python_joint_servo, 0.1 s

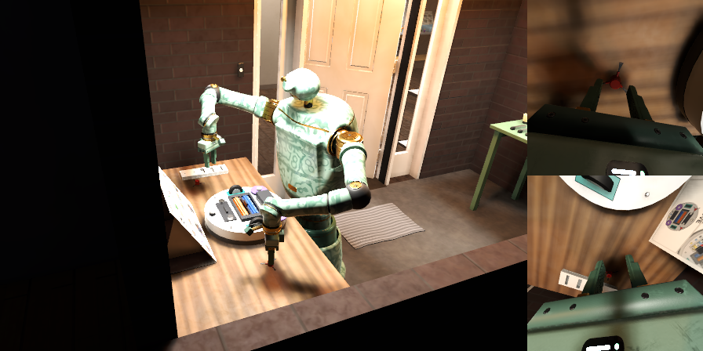R joints 119 56 -106 119 -113 101 -82, 446 -247 181, 0 0 -100, 93 37 0, 38. L joints 92 53 -98 97 110 -91 37, 512 294 42, -1 0 -100, -58 -81 0, 44. Torso joints 259. Base. Camera 1245 1179 1022, -54 -69 -49, -80 60 3
right.servo_j([2.085, 0.973, -1.858, 2.069, -1.969, 1.764, -1.434])
right.gripper.move(0.038)
left.servo_j([1.613, 0.919, -1.710, 1.696, 1.919, -1.592, 0.650])
left.gripper.move(0.044)
torso.move(0.259)
base.move(0.000, 0.000, 0.000)

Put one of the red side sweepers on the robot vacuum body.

right.servo_j([2.084, 0.971, -1.858, 2.069, -1.970, 1.764, -1.431])
left.servo_j([1.605, 0.917, -1.710, 1.691, 1.912, -1.585, 0.645])
